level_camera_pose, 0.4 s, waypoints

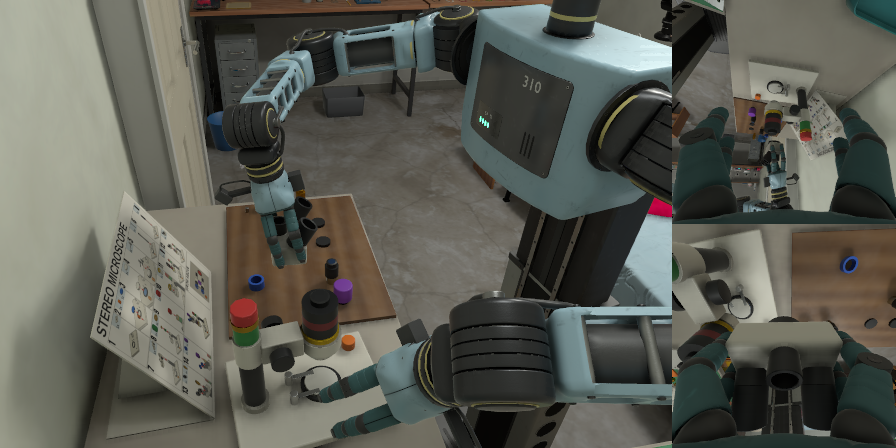R -80 539 703, 20 98 4, -16 0 99, 99, tips 19 -57 132, 19 58 132, -19 57 132, -19 -56 131. L 63 464 338, -25 84 48, -89 0 -46, 112, tips 19 66 131, 19 -66 131, -19 -66 131, -19 66 131. Base. Camera 811, 1 59 81, 100 -1 0
R480635426520598504484500599099t500500500i500500500m500500500r500500500 L516616334475584548411500454112t500500500i500500500m500500500r500500500 B500500500

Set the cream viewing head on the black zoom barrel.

R492626402519598506472500596084t500533501i500447496m500448495r500553494 L516616334475584549411500454112
